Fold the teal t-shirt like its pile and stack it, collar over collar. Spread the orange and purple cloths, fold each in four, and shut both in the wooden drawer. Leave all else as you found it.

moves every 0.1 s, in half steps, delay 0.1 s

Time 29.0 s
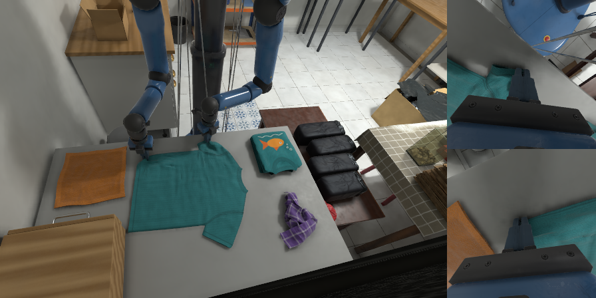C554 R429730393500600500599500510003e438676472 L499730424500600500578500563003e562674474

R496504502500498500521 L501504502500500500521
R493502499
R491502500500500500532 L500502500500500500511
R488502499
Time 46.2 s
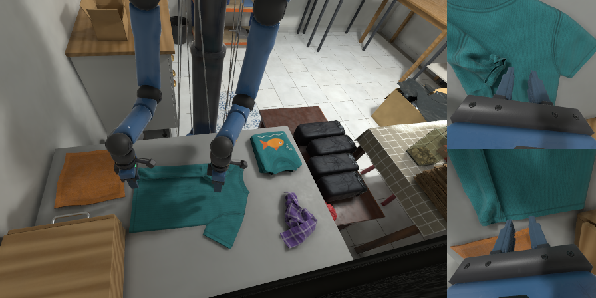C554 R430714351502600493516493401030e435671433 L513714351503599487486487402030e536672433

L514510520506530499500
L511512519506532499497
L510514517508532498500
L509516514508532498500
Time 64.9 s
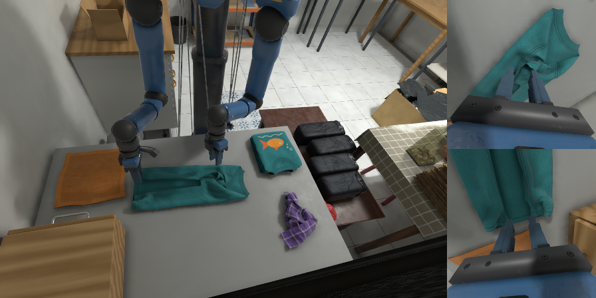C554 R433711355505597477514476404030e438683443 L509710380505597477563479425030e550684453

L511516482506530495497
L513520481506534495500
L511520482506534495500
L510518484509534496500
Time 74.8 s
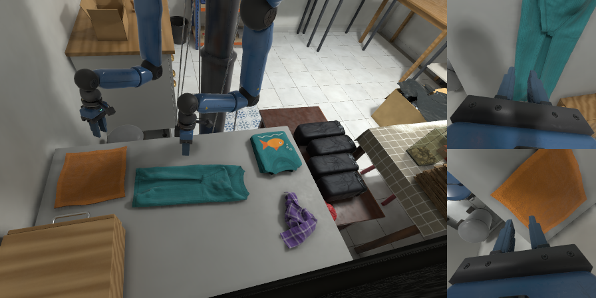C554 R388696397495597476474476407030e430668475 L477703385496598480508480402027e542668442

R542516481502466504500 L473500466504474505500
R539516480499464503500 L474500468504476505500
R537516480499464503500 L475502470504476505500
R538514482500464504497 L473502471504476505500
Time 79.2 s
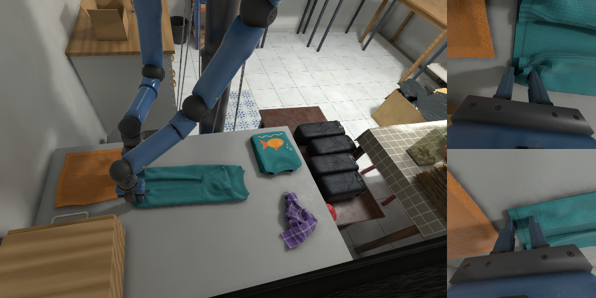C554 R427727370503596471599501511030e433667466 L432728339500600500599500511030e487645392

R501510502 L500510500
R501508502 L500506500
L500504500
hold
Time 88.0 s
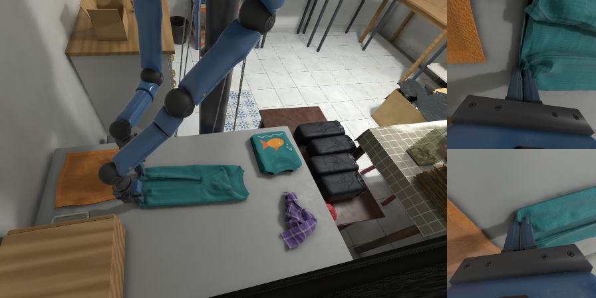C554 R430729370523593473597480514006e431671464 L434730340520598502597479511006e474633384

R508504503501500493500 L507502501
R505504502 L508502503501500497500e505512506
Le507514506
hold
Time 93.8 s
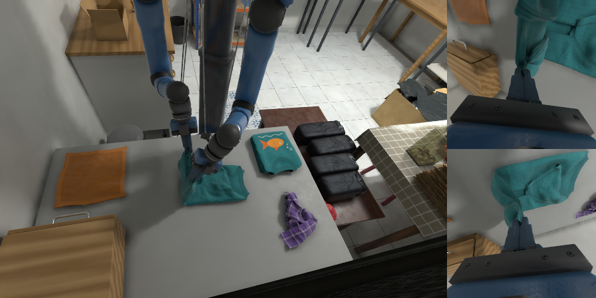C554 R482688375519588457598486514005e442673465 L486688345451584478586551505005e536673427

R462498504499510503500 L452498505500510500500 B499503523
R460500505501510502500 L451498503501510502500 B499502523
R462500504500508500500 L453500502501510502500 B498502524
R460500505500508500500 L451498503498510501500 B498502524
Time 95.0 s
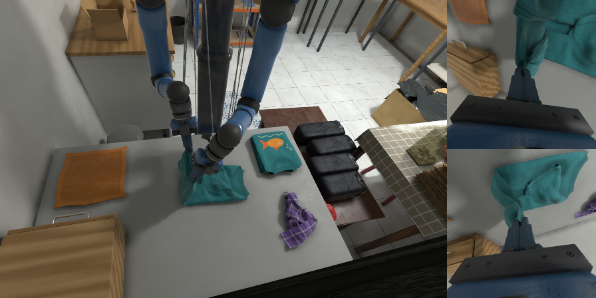C554 R482687375519588456598486514005e442674465 L487688345451584478586551505005e540670427

R477500502501506502500 L470498501500506500500 B499502515
R481500502501504502500 L477498502500506500500 B499501513
R481500502500504500500 L478500501 B499501512
R483498501500504500500 L478500501499504503500 B500501510
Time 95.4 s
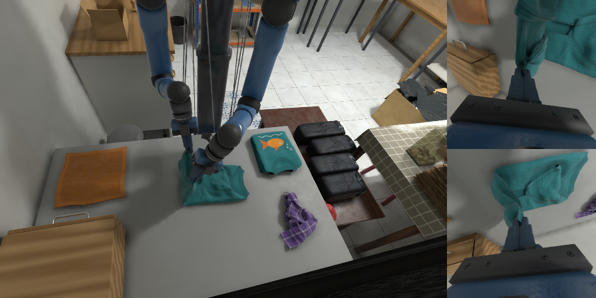C554 R482688375518588457598487514005e443674464 L487688345451585478586551505005e541669427

R487498501500504500500 L481498502498504501500 B500501508
R489500501 L487498501 B499501506
R492500502 L491500500500502500500 B499501504
B500500503
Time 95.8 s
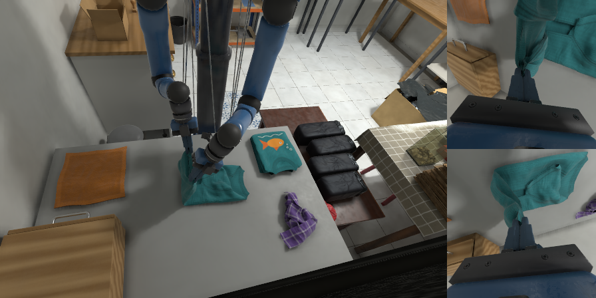C554 R482688375518588457598487514005e443674465 L487688345452585477586551505005e541668428

hold
hold
hold
hold
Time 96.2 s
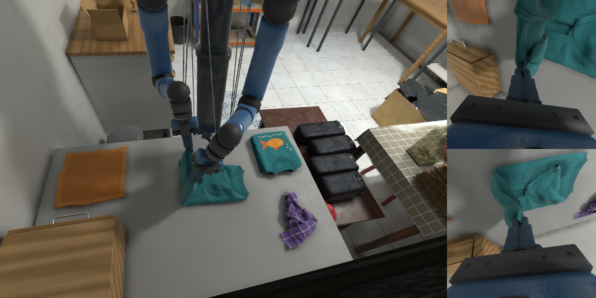C554 R482687375519588457598487515005e443674465 L487688345452585478586551505005e542668427

hold
hold
R526510503502500495500 L526510503503500501500
R553522504505498491500 L551520505504502500500
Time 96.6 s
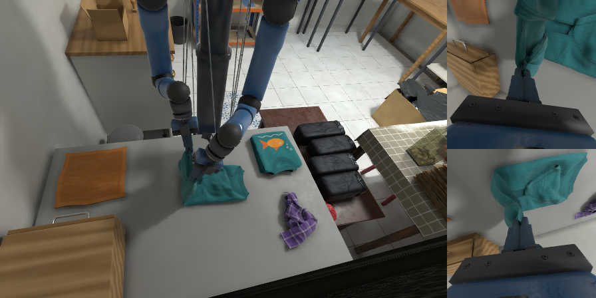C554 R483688375519588457598486515005e443674465 L488688345451585478586551505005e541668427

R562528504506496489500 L559526503506502499500
R560528505506498489500 L557528504506502499500
R555530505506498489500 L555530505507502501500
R553532504504498489500 L553532504506502499500
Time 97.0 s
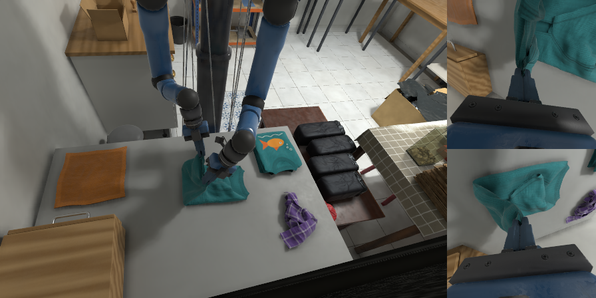C554 R496694376527588461596478515005e443674463 L500694346451586483586550506005e546669430

R549536506504498489500 L548534504505502497500
R549538506503498492500 L546538505505502497500
R548540504504498494500 L546540505505500497500
R546542505504498494500 L546542503506500495500
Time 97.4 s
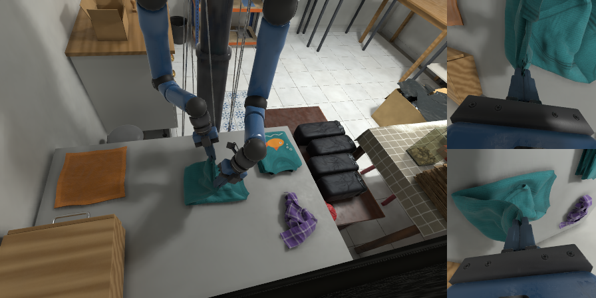C554 R507702377533587464594471516005e444674461 L511702347452587487587549507005e549670431

R544540504504498494500 L543542502506502495500
R541538503504498494500 L541540503505502497500
R537536505502498495500 L539536504505500496500
R537534505503498496500 L537534505505500496500
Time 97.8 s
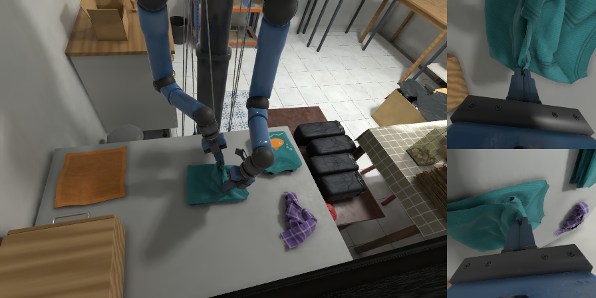C554 R517712378537587467593467516005e446674459 L521712348455589492588546509005e551670432

R535532504504498498500 L535532504503500496500
R535530504503498496500 L534532502502500495500
R532530503503498496500 L532530503504500494500
R529526502503500496500 L528524503503500496500
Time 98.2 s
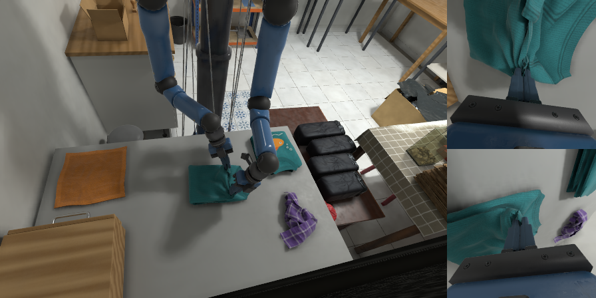C554 R525719379539587469592464517005e448674456 L528719349458591494590542510005e553670432

R517514503 L516514501
hold
L500500500
hold
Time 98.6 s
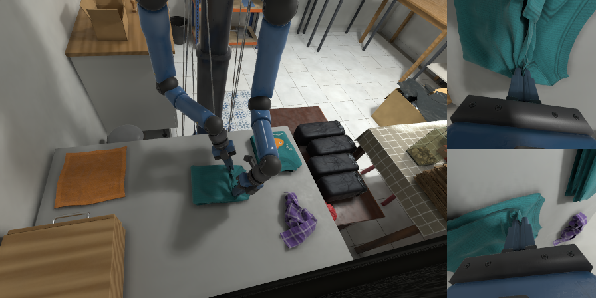C554 R528722379540587470592463516005e450674455 L531722349459591495591541510005e553670432

R500500500
hold
R503500501 L503500501
R511504504501500502500 L511504504
R520510504500500504500 L518510505
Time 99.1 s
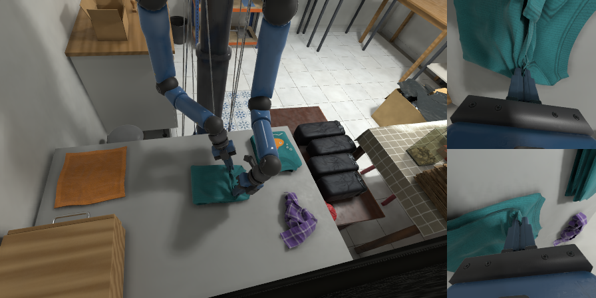C554 R528722379540587470592463516005e450674455 L531722349459591495591541510005e553670432

R522510505499500507500 L522510505502500499500
R520508504499500507500 L520508504
R515506504500502504500 L514508502
R511506504500502504508 L512506503499500498510
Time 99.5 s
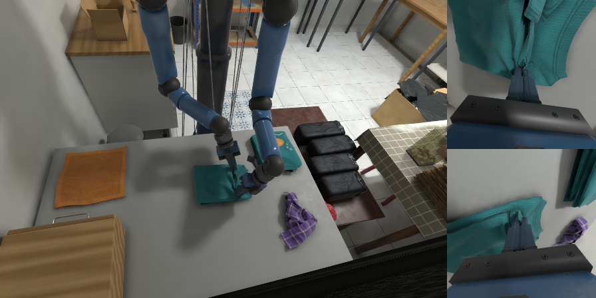C554 R532724380536588470593468516005e453673453 L536724350459591496591541510005e554670432

R507504501501500506500 L508504503500500491508
R504502500500500504521 L503502501500500482521
R503502501500500504500 L502502499502500477500
R503502501500500504506 L504502500503500479515
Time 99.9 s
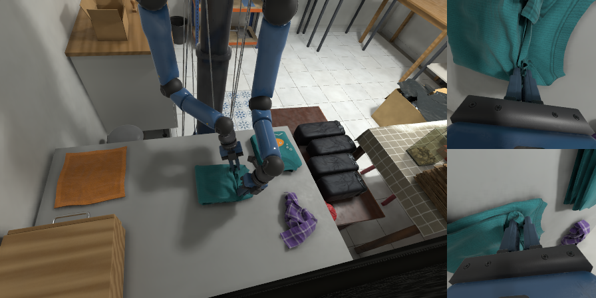C554 R534725380532590469594471516022e455673451 L537725350466594496593534510013e554670432

R509500500 L509500500501500484500
R514500502 L512500501500500491517
R519502502 L517500503501500493500
R521502503500500500504 L521500503501500493500
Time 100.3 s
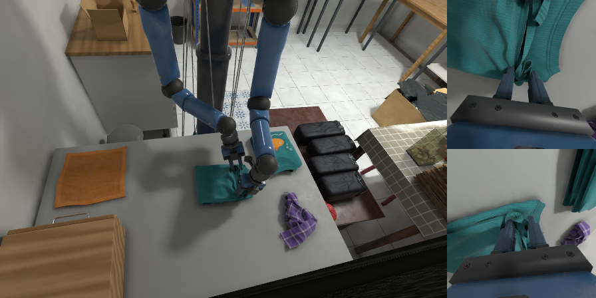C554 R536725381531590469595473516028e457672450 L539725350478597497597522510030e553670432

R521500503 L523500502
R519496502 L521498501500500496500
R513484500499500498500 L516486501498500496500
R509468500496500495500 L512470501496500497503
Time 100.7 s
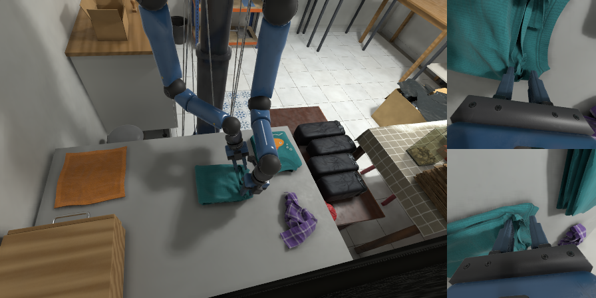C554 R540725381531590469595473516032e460672449 L544725351482598498598518511030e553670432

R507450501496500495500 L511450504495500498500
R505440502496500495500 L510440502
R503458501 L507460501
L502486499
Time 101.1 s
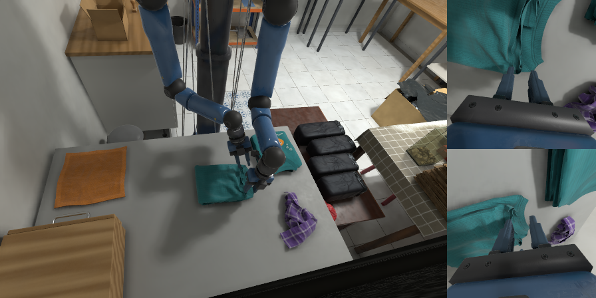C554 R542715381534588467594470516032e459672449 L546715351483598495598517510030e554670433

hold
hold
hold
hold
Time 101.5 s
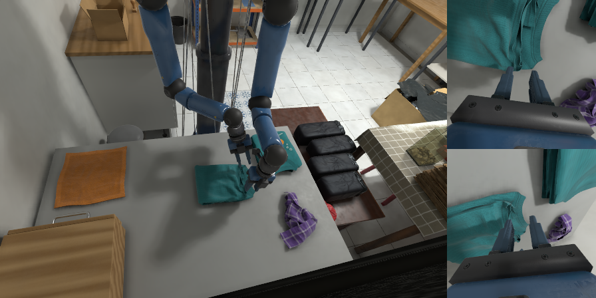C554 R542714381534588466594470516032e459672449 L547714351483598495598517510033e554670433

R467494500503500501503 L474494497501498497500
R433488498505498502505 L448488493505498496504
R420490495505496502500 L437488492506498495500
R423492496505496502508 L437492492508498494503
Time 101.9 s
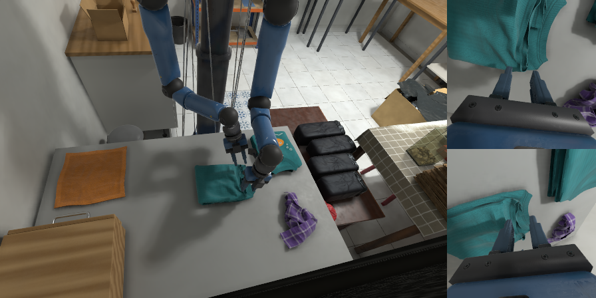C554 R535712381533589468594471516032e456673451 L541712350485599496598516511037e552670431

R429494495506498504500 L440494490506498493500
R434498496504498505500 L443496491506498495500
R438500496504496505500 L446498492506498495500
R442500494506498504500 L444498493506498495503
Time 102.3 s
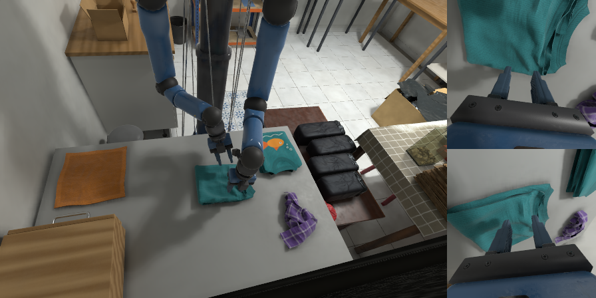C554 R519711380532591473594472518040e449674455 L528711348490599501599510513040e547668425

R444502493506500508500 L442502494506498493500
R446504494507500510503 L444504493507500490500
R448510493508500512500 L446508492507500490500
R453514493507500514500 L446514492507500490500
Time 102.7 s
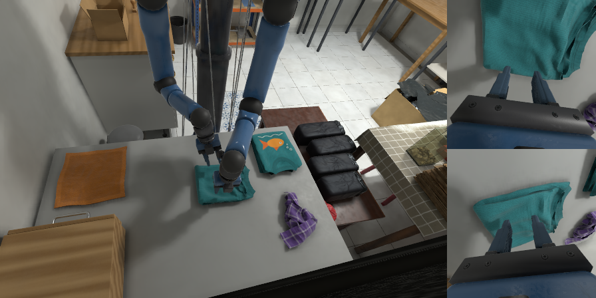C554 R507712379528593478595476518040e447674457 L515712347496600506599503515043e541664419

R455518494507500514500 L446518492506500489500
R457522493508500512500 L446520492504500489500
R460524494508502512500 L446524494505500491500
R466524494506502513500 L451524494505502491500
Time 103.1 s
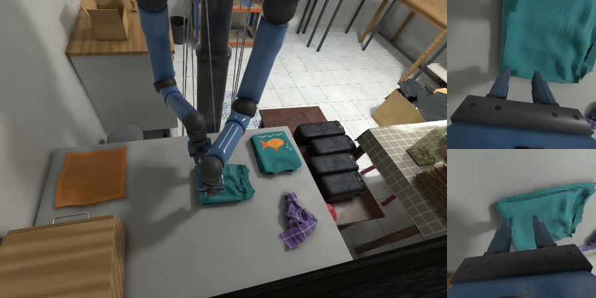C554 R496716377519597483597484517043e447674456 L503716345504599511599494515043e533659412

R480516496504500509500 L470514496
L491504500502500499500
hold
R501498502 L503498501
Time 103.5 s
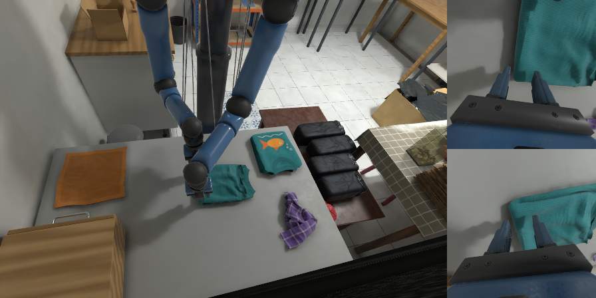C554 R491719376513598486598489516043e448674454 L496719344509599514598489514043e527654407

hold
hold
hold
hold
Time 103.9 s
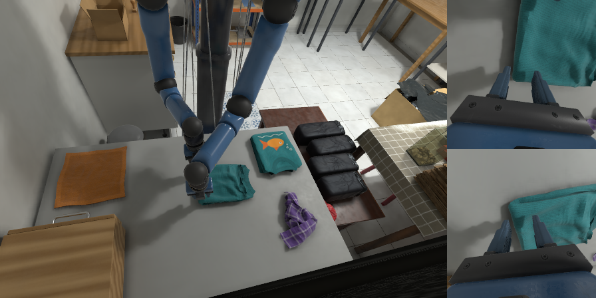C554 R492719376513598486598490516043e448674454 L496719344508599514598490514043e527654407

hold
R498514501500500496500 L503512501500500496500
R496528502501500493500 L504526500501500493500
R498528501500500491500 L503530501500500491500
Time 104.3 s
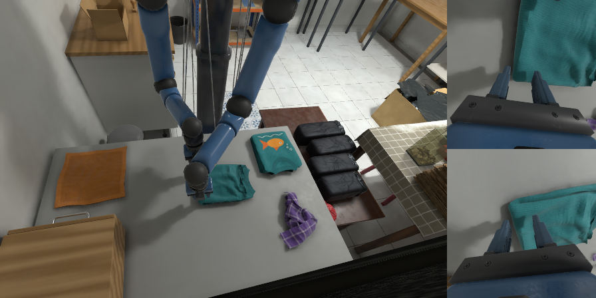C554 R491720376514598486598488516043e448674455 L497720344510599514598488514043e527654407

R497524499500500491500 L500524500500500491500
R500520500 L500520500
R501518502501498497500 L500516500501502497500
R501516502 L501514502
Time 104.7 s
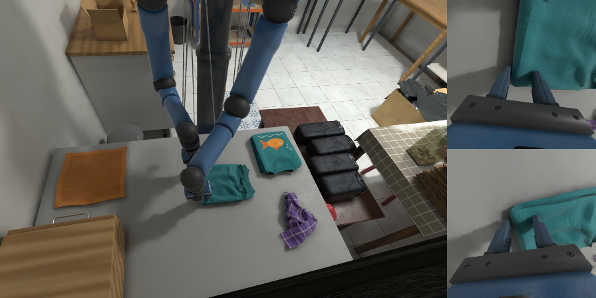C554 R491726376519597487597483515043e447674456 L497726344515598515598483514043e525651405

R500512500499500498500 L500514500499500498500
R500510500 L500512500
R500508500499500498500 L500508500
hold
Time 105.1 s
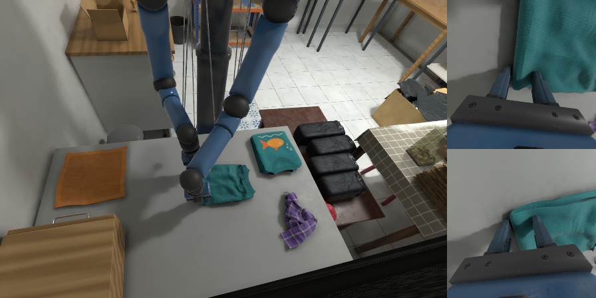C554 R491729376520597487597482516043e446674457 L497729344517598515597481513043e524650403

hold
R500504500502500499496 L500502500500500500496
hold
hold
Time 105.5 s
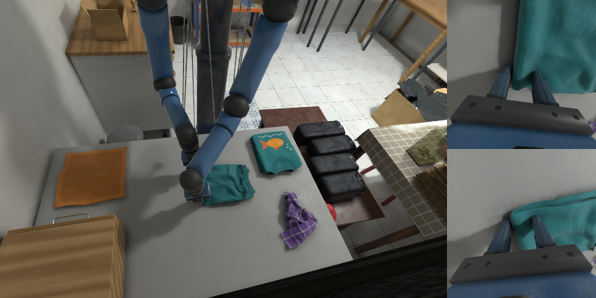C554 R491729376521597487597481516043e446674457 L497729344517598514597481513043e524650403

R500504500500500500496
L500502500500500500496
R503502501500500500496 L504502500502500499500
R507502501499500498500 L507502501501500497496
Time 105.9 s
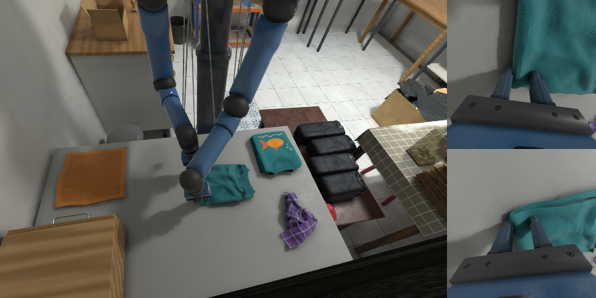C554 R491729376521597487597481516036e446674457 L497730344517597514597481514035e524650403

R507502501500500496496 L509502500501500497500
R508502503 L507502501501500497496
R510504502501500497496 L510502502501500497500
R509504500501500497500 L510502502500500496496
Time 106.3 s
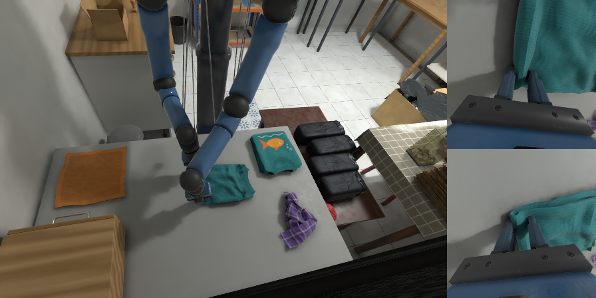C554 R492729377524596487596478516028e446674457 L499729344519597515597479513027e524650403

R509502500501500497496 L510502502
R510502502500498496500 L509504500501500497496
R510504502500498496496 L512504501503500496500
R508504503501500497500 L510502502503500496496
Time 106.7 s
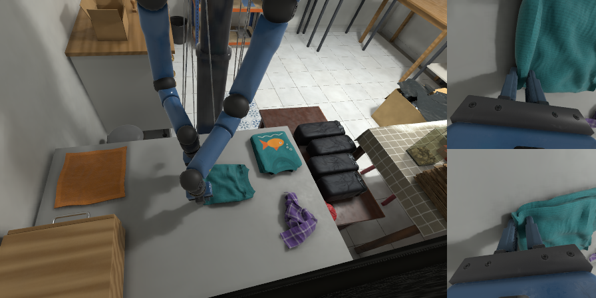C554 R494729377526596488596476516021e446674457 L500729345522596515596476513020e524650403

R505504502502500499496 L507504501501500497500
L504504500499500498496
R500504500500500500496
L501504502500500500496
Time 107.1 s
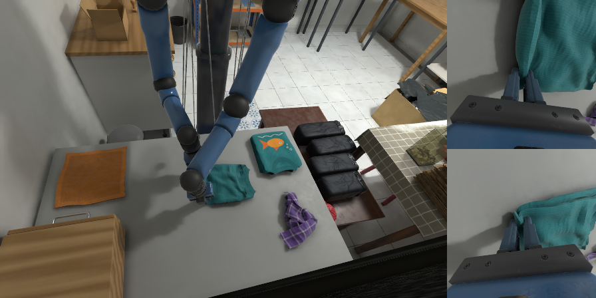C554 R496729377528595488595474516015e447674457 L502729345524596516596474513014e524650403

R498506501501500502497
L502504499501502502497
R498506501501500502497
L501506502500500500497
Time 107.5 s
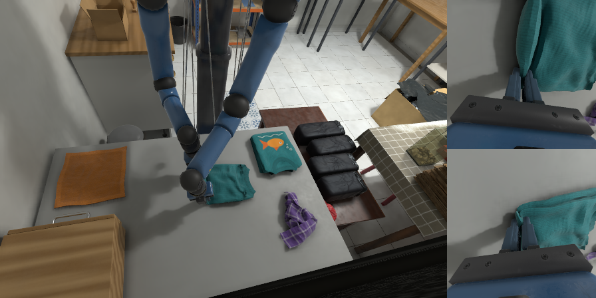C554 R496729377528595488595474516010e447674457 L502729345524596515596474513011e524650403

hold
R498506501
hold
R501504502 L502504499501500502500
R508494503498500505500 L506492499499500507500
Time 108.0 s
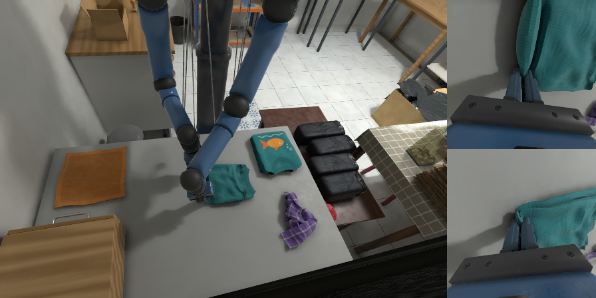C554 R496729377528595488595474516008e447674457 L502729345524596515596474513010e524650403

R515482504496502511500 L510480502498500514500
R520472504495502513500 L514472502495498518497
R519466502495502513497 L519466502493498519500
R519462502493502514500 L519464502494500520500
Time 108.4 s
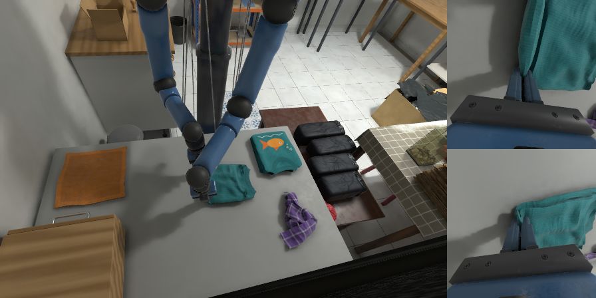C554 R498726378522596485597481516008e447674456 L503725345515598513598483514009e529656409

R517460503492500515500 L517462503495500522500
R517458503491500513500 L517458503491498524500
R516456501489500514500 L520456504490496527500
R516452501488498517500 L522452505489494529500
